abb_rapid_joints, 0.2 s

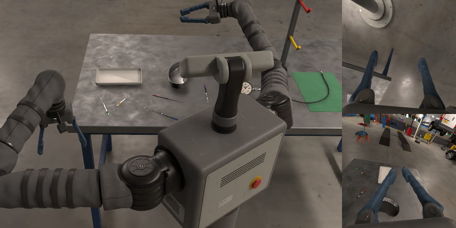R joints 64 52 -25 61 133 -80 124, 731 -432 329, 69 68 -25, 71 -55 44, 20. L joints 87 63 -70 120 146 -133 86, 430 299 177, 0 0 -100, 35 94 0, 124. Camera -491 585 1090, 60 -48 -64, -60 -80 4
T_ROB_R: MoveAbsJ [63.9,52.0,-24.6,60.8,132.5,-80.2,124.0], vmax, fine, tool0;
T_ROB_R: g_MoveTo 19.6;
T_ROB_L: MoveAbsJ [86.7,62.9,-70.3,120.0,146.3,-133.0,86.3], vmax, fine, tool0;
T_ROB_L: g_MoveTo 124.0;

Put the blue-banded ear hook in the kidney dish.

T_ROB_R: MoveAbsJ [71.6,56.1,-38.6,73.0,133.5,-102.2,134.9], vmax, fine, tool0;
T_ROB_L: MoveAbsJ [86.7,62.9,-70.3,120.1,146.3,-133.1,86.3], vmax, fine, tool0;
